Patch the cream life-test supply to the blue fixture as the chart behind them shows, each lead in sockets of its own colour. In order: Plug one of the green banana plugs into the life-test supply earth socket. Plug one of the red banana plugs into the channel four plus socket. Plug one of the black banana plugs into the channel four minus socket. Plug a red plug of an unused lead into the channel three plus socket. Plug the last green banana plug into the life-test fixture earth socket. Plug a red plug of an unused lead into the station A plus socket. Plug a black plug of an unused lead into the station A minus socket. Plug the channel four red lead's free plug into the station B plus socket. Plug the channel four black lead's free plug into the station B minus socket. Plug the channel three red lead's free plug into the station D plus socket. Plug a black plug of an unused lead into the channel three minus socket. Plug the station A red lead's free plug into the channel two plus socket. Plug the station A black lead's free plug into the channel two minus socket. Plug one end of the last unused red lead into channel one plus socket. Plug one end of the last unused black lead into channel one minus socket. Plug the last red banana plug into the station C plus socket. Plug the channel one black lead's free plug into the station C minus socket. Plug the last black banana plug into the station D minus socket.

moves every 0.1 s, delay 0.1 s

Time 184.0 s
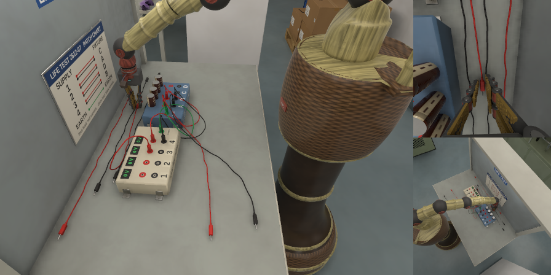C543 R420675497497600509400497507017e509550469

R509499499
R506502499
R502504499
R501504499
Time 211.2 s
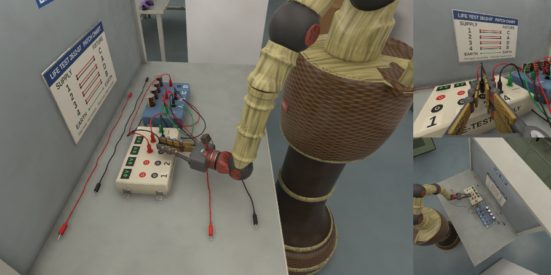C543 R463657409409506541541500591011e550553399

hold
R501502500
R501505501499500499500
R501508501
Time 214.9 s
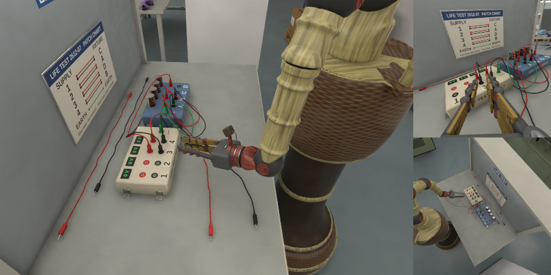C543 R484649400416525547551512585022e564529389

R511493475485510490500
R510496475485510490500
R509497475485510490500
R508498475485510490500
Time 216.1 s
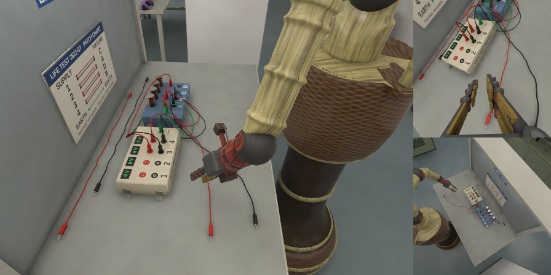C543 R496648367460584537588524541022e563503387

R507505474484509490500
R507506474484510490500
R507507474485510490500
R507510474485509490500
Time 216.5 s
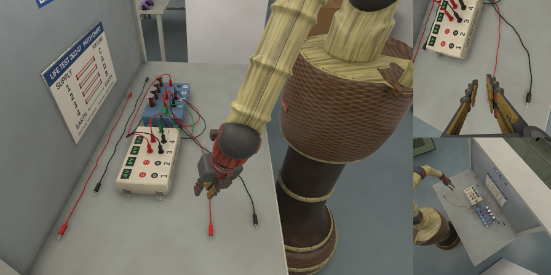C543 R499650356477595522596517524022e559501387

R507512473485509491500
R506513475485508491500
R505514479487507492500
R504515484489507494500
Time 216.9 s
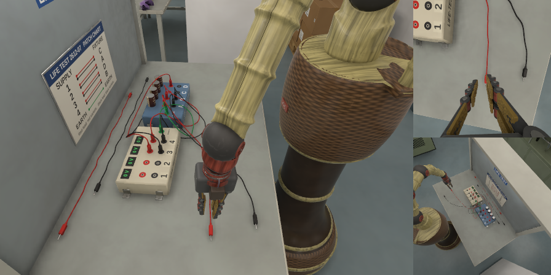C543 R502656345492600504599507509022e553503386

R503517489491506495500
R502516494493503497500
R501514498
R501509501
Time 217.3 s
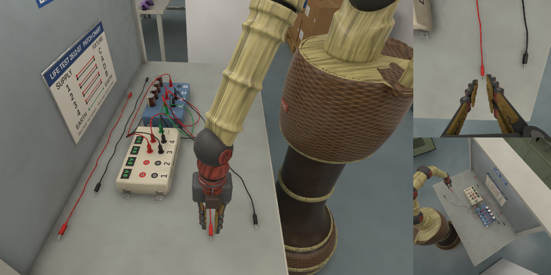C543 R504663339500600493600501501022e549509386

R500503501
hold
hold
hold
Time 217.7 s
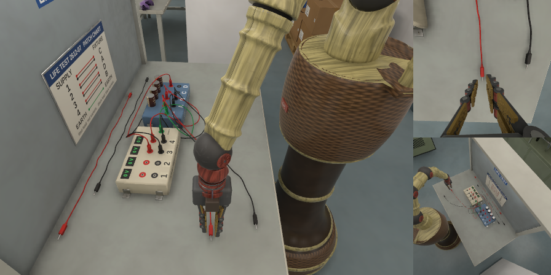C543 R504666339500600491600500501022e549511386

hold
R501505511
R502512520
R503519520500501499500
R501520512
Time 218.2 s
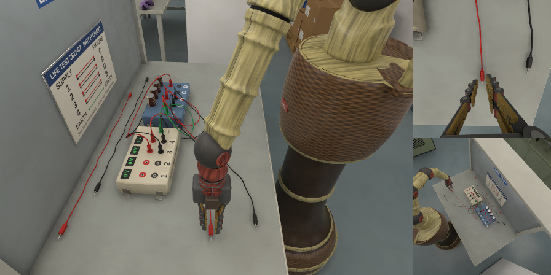C543 R504668341500600492600500501022e548512387

R501517505
R501511502
R501504501
hold
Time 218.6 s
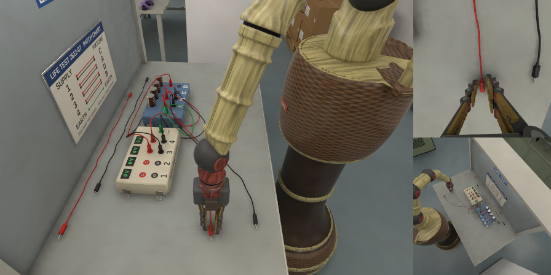C543 R504676346501600492600499500022e546518387

hold
hold
hold
R501502501499500501478
hold
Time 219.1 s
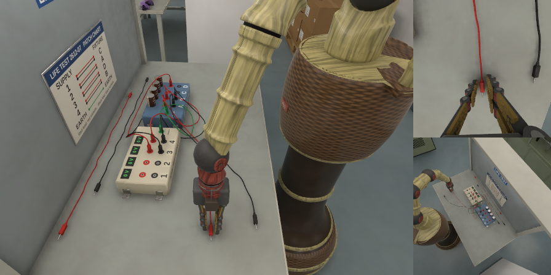C543 R504677346501600492600499500022e545518387

hold
hold
hold
hold
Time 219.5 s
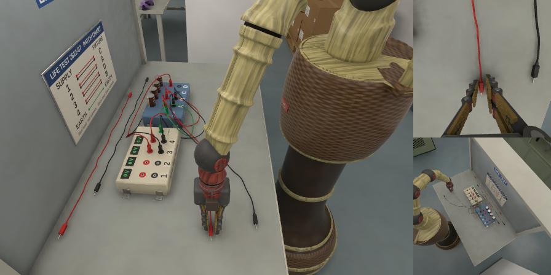C543 R504677346501600492600499500015e546518387

hold
hold
hold
hold
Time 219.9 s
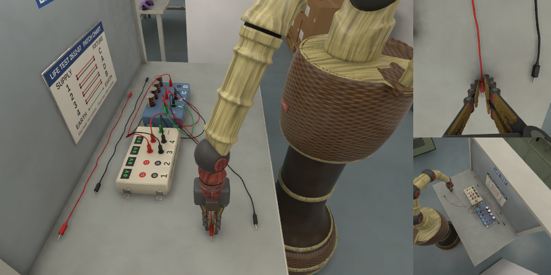C543 R504677346501600492600499500012e545518387

hold
hold
R499491502
R498481503500499501500
R496471506504497503500
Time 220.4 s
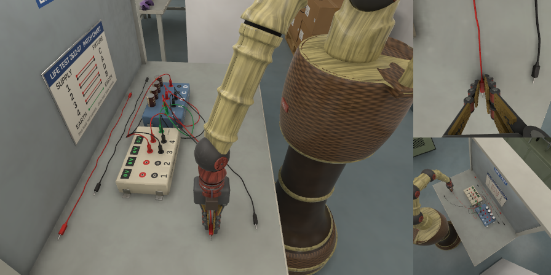C543 R504675346500600491600500500011e546517387

R496467510509495505500
R494467513512493508500
R492470515514491509500
R489473517515490509500
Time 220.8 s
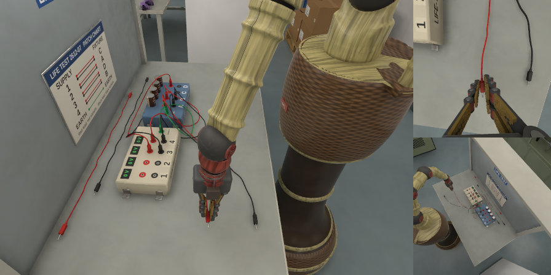C543 R501664349494600501600506507011e549507387

R487476519516491509500
R486478520516491510500
R486480520515491511500
R486481520515491511500
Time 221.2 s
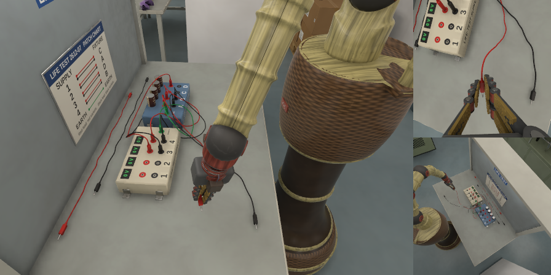C543 R496655356480596520596516523011e554503386

R486483520515491510500
R485484520515491510500
R485485520515491510500
R485486520515490511500
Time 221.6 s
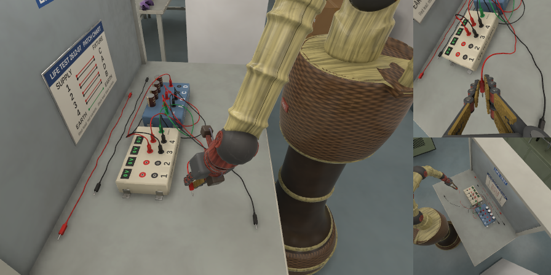C543 R490648364463586535589522539011e558503385

R485487520516490511500
R485489521516491510500
R485489521515491510500
R485490521515490510500
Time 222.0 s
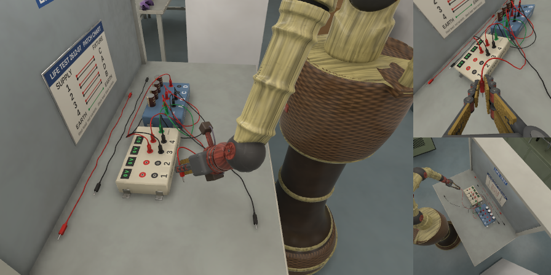C543 R483643373445569547579523557011e560507384

R484490521515490511500
R484491521515491511500
R483492520515491511500
R482494521515490510500
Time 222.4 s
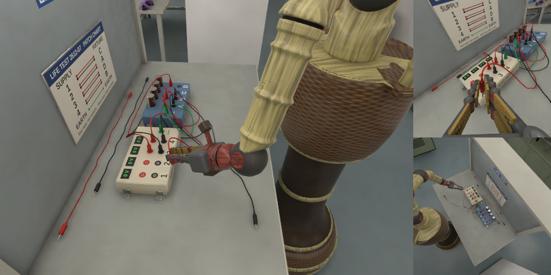C543 R476640381432553551568521570011e559513385

R481495522515490510500
R479496521514490510500
R479499521514490510500
R478504519514491510500
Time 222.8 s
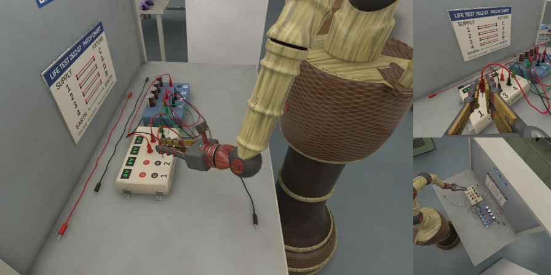C543 R467639390418530549554512583011e556522387

R478508516514491510500
R479513512512492509500
R482517509509493507500
R486519505505496504500
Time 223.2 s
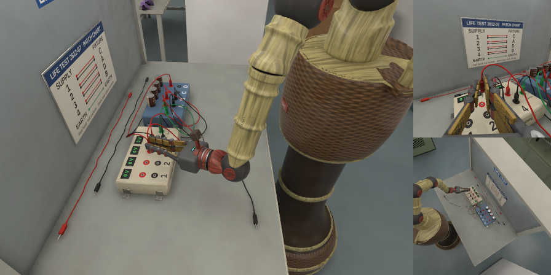C543 R458643395411512544544503590011e549537390

R490520503
R493516502
R496511502500499500500
R498505502
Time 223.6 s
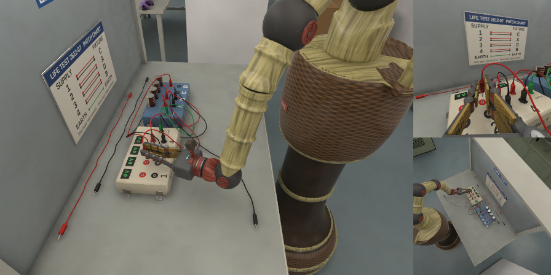C543 R453652397409507541541500591011e546549392

R500500501
hold
hold
hold
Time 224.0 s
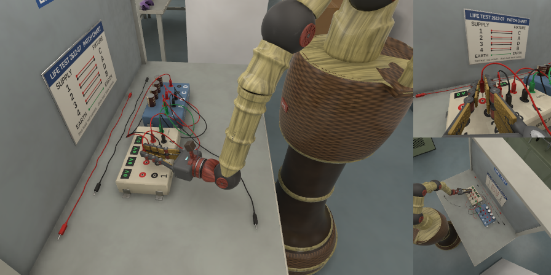C543 R452653397409507541541500591011e545550392

hold
R501501501
R502503500
R502504500
R501504500
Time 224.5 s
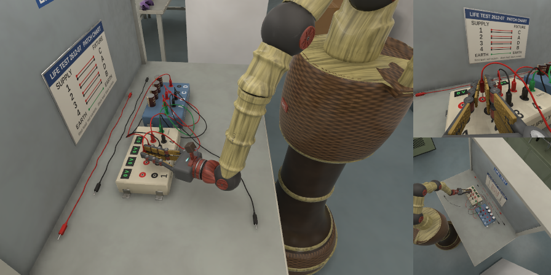C543 R452654397409507541541500591011e546551392

R501504501
R501503502
R501502501
R501502501
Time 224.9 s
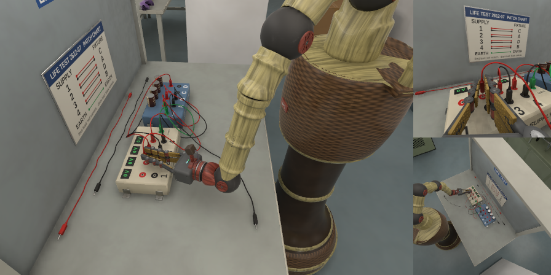C543 R452656397409507541541500591011e545553391

Re502508501
hold
hold
R501503501
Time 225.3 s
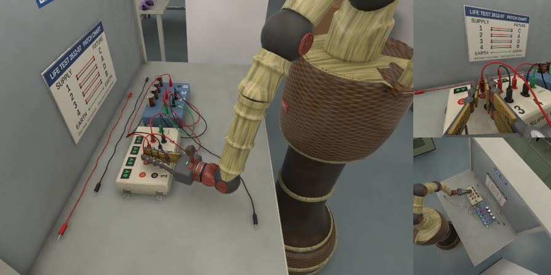C543 R452657397409506541541500591011e546555392

R501506501
R501509501499500499500
R501509502499500498500
R501510502499499497500
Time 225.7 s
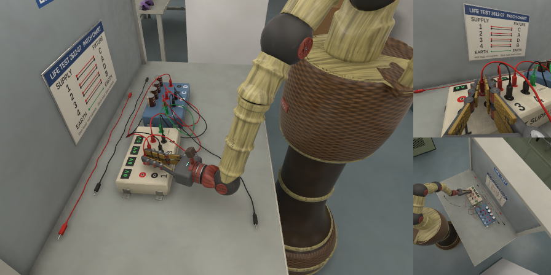C543 R452659397409506541541500591011e546557392

R502512502
R502512502498500496500
R502511502
hold
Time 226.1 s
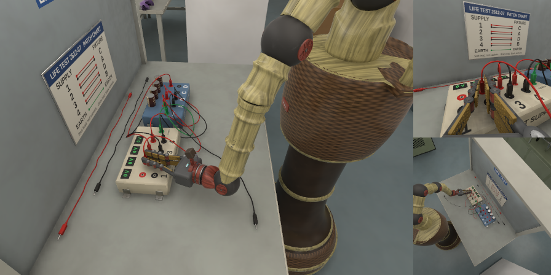C543 R452660397409507541541500591011e545558392

hold
R502507502499499497500
R502503501500499499500
R501499501
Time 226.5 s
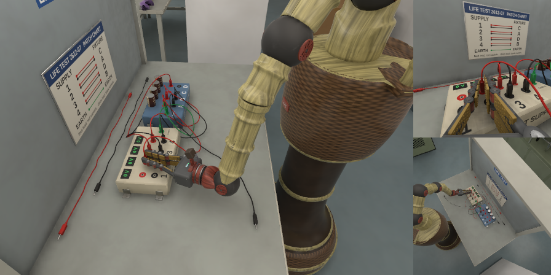C543 R452660397409507541541500591011e545558392

R501497501500499500500
R501496501
hold
hold
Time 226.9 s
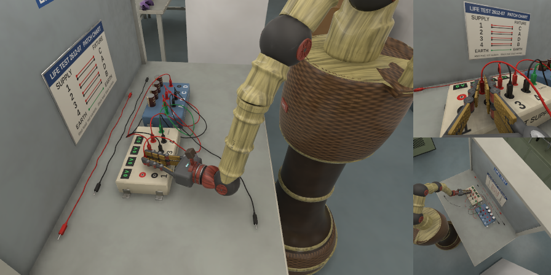C543 R452660397409507541541500591011e545557392

R501496501500500501511
hold
hold
R501496501500500500500
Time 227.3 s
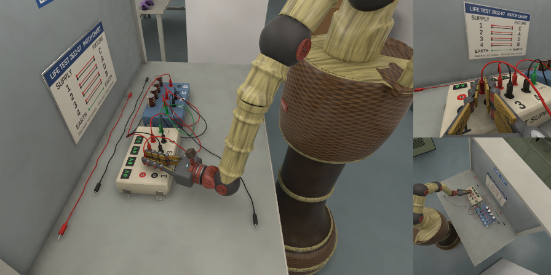C543 R452660397409506540541500591011e546557392

hold
hold
hold
hold
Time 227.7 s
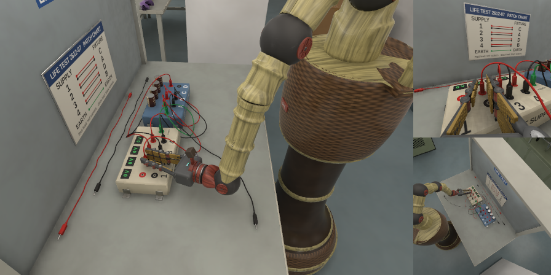C543 R452659397409506540541500591022e545557392

R505498499
R512497496
R522495492
R530492489e517496489
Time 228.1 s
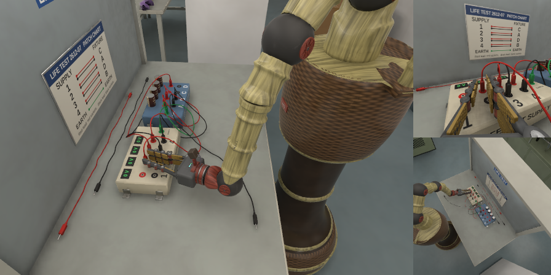C543 R455659395409507540541500591022e547556391

R533486488499503498500
R531480490496508493500
R529478492493512489500
R526477493492513488500
